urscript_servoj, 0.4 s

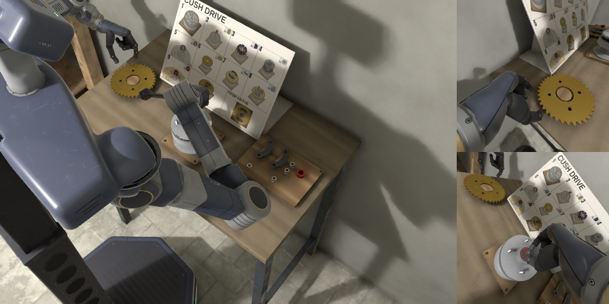R joints 29 49 -85 113 30 -78 37, 407 20 132, 0 0 -100, 80 60 0, 3, tips 15 33 123, 16 59 124, 6 44 67, -10 40 60, -21 40 54. L joints 76 64 -92 50 121 -71 -51, 454 414 44, -21 -49 -85, -92 40 1, 32, tips 15 -14 124, 15 -79 125, 6 -44 74, -10 -40 66, -22 -39 60. Torso joints 661. Base. Camera -115 -685 1226, 39 40 -83, 72 -69 0
servoj([0.5078, 0.8632, -1.4815, 1.9651, 0.5303, -1.3681, 0.6463]) # right
rq_move(248) # right
set_thumb([0.015, 0.033, 0.123]) # right
set_index([0.016, 0.059, 0.124]) # right
set_middle([0.006, 0.044, 0.067]) # right
set_ring([-0.010, 0.040, 0.060]) # right
set_little([-0.021, 0.040, 0.054]) # right
servoj([1.3320, 1.1175, -1.6111, 0.8740, 2.1054, -1.2478, -0.8982]) # left
rq_move(170) # left
set_thumb([0.015, -0.014, 0.124]) # left
set_index([0.015, -0.079, 0.125]) # left
set_middle([0.006, -0.044, 0.074]) # left
set_ring([-0.010, -0.040, 0.066]) # left
set_little([-0.022, -0.039, 0.060]) # left
set_torso([0.661])
set_base([0.000, 0.000, 0.0000])

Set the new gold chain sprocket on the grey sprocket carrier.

servoj([0.5225, 0.8430, -1.5029, 1.9497, 0.5175, -1.3416, 0.6379]) # right
rq_move(255) # right
set_thumb([0.016, 0.042, 0.121]) # right
set_index([0.017, 0.053, 0.122]) # right
set_middle([0.007, 0.045, 0.063]) # right
set_ring([-0.010, 0.042, 0.057]) # right
set_little([-0.021, 0.041, 0.052]) # right
servoj([1.3295, 1.1176, -1.6106, 0.8716, 2.1057, -1.2480, -0.8982]) # left
rq_move(169) # left
set_thumb([0.015, -0.015, 0.124]) # left
set_little([-0.021, -0.039, 0.060]) # left
set_base([0.000, 0.000, -0.0001])
